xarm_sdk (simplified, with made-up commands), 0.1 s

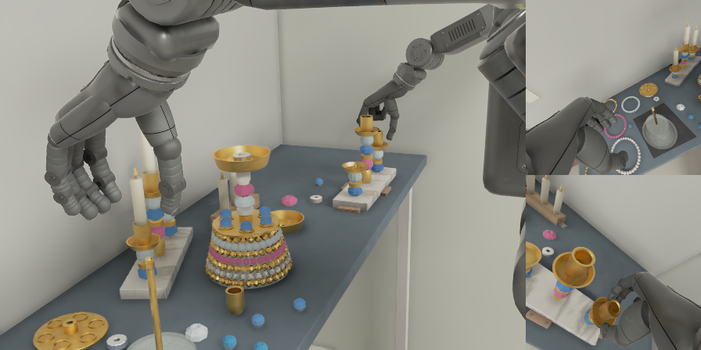R 374 -611 117, 0 0 -100, 100 -1 0, 36, tips 15 21 125, 24 72 125, 6 72 125, -10 40 66, -22 39 59. L 327 433 337, 0 -20 -98, -100 0 -1, 47, tips 15 -16 124, 21 -78 126, 4 -78 125, -12 -78 122, -27 -80 109. Base. Camera 13 841 518, 40 -86 -32, -91 -41 -5
right.set_servo_cartesian([374.2, -611.4, 117.2, -179.9, 0.1, 89.6])
right.set_gripper_position(318)
right.move_thumb(14.6, 20.9, 124.5)
right.move_index(23.8, 71.6, 125.1)
right.move_middle(6.3, 72.0, 125.4)
right.move_ring(-9.7, 40.0, 65.8)
right.move_little(-21.6, 39.5, 59.5)
left.set_servo_cartesian([326.6, 433.3, 337.0, -179.7, -11.4, -90.1])
left.set_gripper_position(420)
left.move_thumb(15.3, -15.7, 124.3)
left.move_index(20.9, -78.2, 125.5)
left.move_middle(4.1, -78.1, 125.3)
left.move_ring(-12.4, -78.3, 121.7)
left.move_little(-27.4, -80.3, 109.3)
base.move(0.0, 0.0, 0.0)

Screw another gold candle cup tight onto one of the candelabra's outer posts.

right.set_servo_cartesian([374.6, -610.9, 116.9, -179.9, 0.1, 104.6])
right.set_gripper_position(317)
right.move_thumb(14.6, 21.0, 124.5)
right.move_index(23.7, 71.6, 125.1)
right.move_ring(-9.8, 40.6, 64.9)
right.move_little(-21.2, 39.5, 58.9)
left.set_servo_cartesian([326.8, 433.5, 337.0, -179.7, -11.4, -90.1])
left.set_gripper_position(422)
left.move_thumb(15.4, -15.5, 124.3)
left.move_index(20.9, -78.4, 125.6)
left.move_middle(4.1, -78.2, 125.3)
left.move_ring(-12.4, -78.1, 121.7)
left.move_little(-27.4, -80.1, 109.3)
